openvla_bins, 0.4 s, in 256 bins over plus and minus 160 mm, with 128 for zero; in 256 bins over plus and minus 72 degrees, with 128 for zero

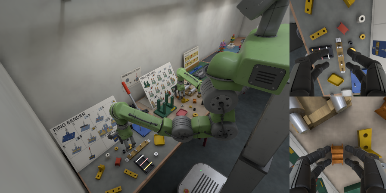R 327 2 1381, 7 81 58, 32 53 -78, 33, tips 18 -24 147, 18 25 146, -18 25 146, -18 -24 147. L -101 271 836, 7 81 58, -57 -44 69, 43, tips 18 29 147, 18 -29 147, -18 -29 147, -18 29 147. Base. Camera 841, -7 -81 -58

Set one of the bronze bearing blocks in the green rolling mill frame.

128 128 128 128 128 128 15 128 139 123 128 112 121 128 112 121 128 143 121 128 128 128 128 128 128 87 128 128 128 128 128 128 128 128 128 128 128 128 128 128 128
